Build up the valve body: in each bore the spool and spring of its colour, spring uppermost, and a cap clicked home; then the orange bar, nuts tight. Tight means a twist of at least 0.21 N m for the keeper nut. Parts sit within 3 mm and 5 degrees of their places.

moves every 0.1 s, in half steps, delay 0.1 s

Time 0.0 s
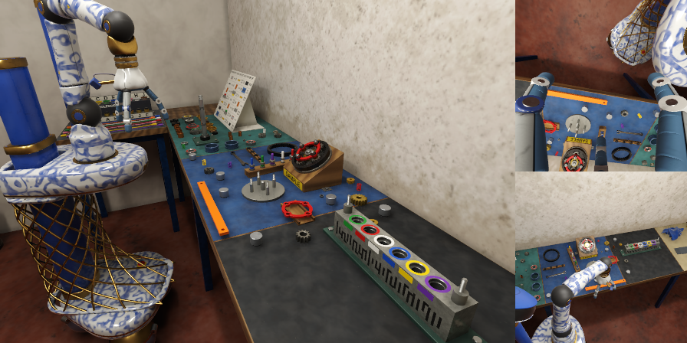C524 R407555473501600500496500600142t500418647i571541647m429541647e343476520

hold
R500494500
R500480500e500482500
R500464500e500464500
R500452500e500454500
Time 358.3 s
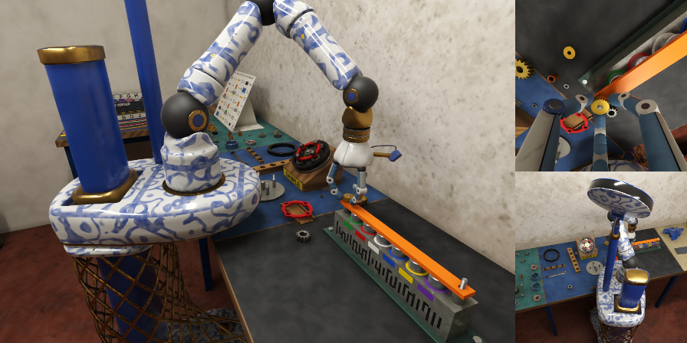C524 R553595420500600500443500418029t500478648i517512647m478511648e503482460

R500498500501384502500t500493499m498502500
R500500500501386502500t500497500m500501500
R501500498502386501500t500501500
R501498498502386501500t500502500
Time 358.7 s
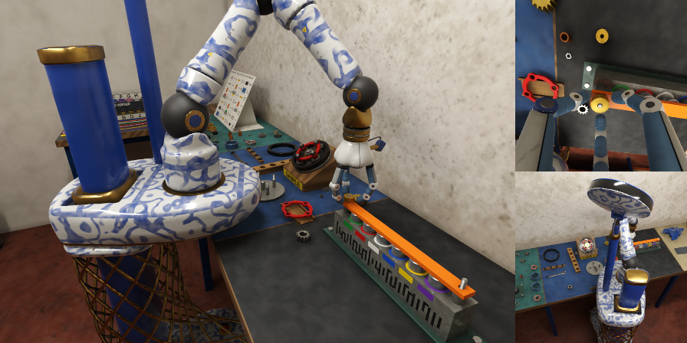C524 R553594420500600500522500403039t500471647i523513647m476513647e502477451

R500498500502386501500e494486467
R500500500502384501500
R500500500502384501500
R500500500502384501500
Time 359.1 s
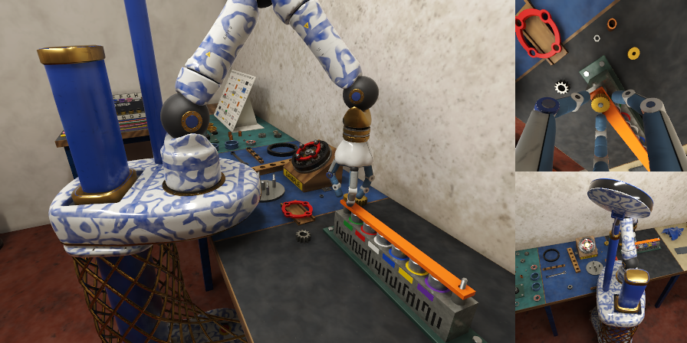C524 R553594420500600500587500451038t500473647i523513647m476514647e501475443

R500500500500386500500
R500500500500384500500
R500498500502386501500
R500498500502386501500e497496474
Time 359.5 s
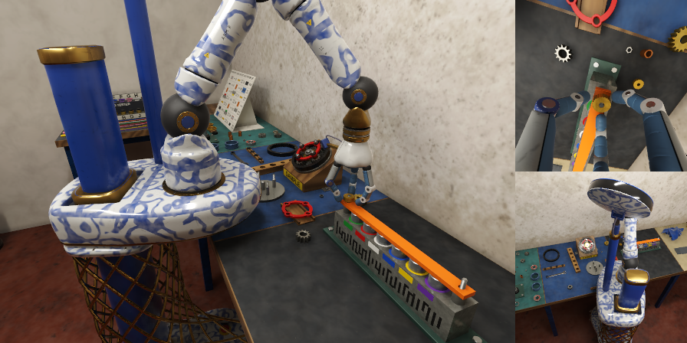C524 R553594420500600500595500532038t500473647i523513647m476514647e500473436

R500500500502384501500
R500500500502384501500
R501500498500386500500
R500498500501384498500
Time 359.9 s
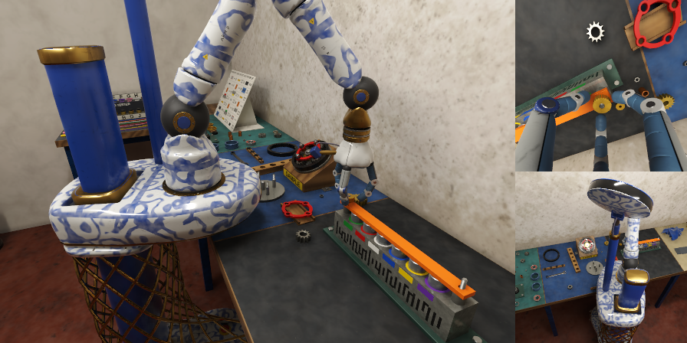C524 R554594420500600500540500592038t500473647i523513647m476514647e500472430

R498500499502386501500t500503500i497498500m503498500
R498500499502384501500t500505500i495497500m505497500
R500500500502392501500t500505500e499500479
R500498500500432500500t500505500i495497500m505497500
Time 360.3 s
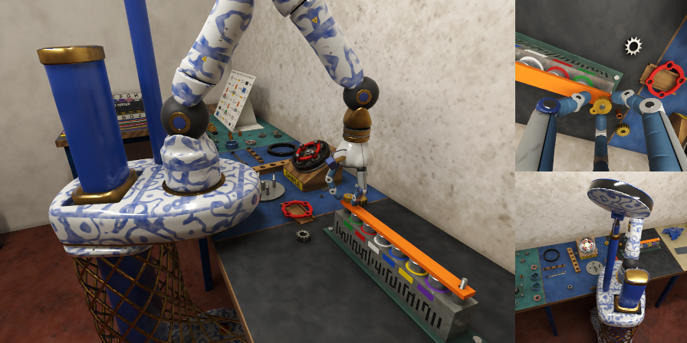C524 R553594419500600500469500595033t500475647i521512647m478512647e499472425

R500500500500474500500t500505500i495497500m505497500
R500500500t500505500i495497500m501500500
Rt500505500i500500499
R500500500500510500500t500502499i495497498m506498498
